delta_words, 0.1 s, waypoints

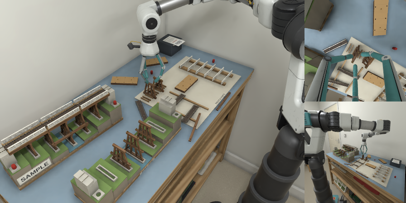R -11 710 973, 0 100 0, 60 0 80, 36, tips 0 -15 200, 25 14 200, -25 14 199. Base. Camera 817, 0 66 75, 100 0 0

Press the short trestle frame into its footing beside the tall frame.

R down 8 close 1t500500500i501501499m499501499 B500500501
